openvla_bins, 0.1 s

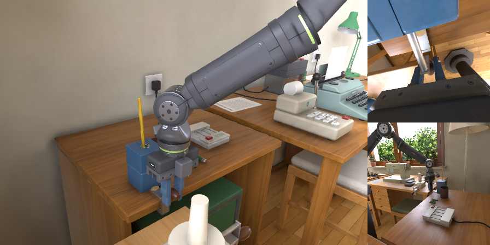R -27 172 634, -4 92 38, 75 -22 62, 24. Camera 1169, 4 -92 -38

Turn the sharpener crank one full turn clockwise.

128 128 128 128 128 128 101
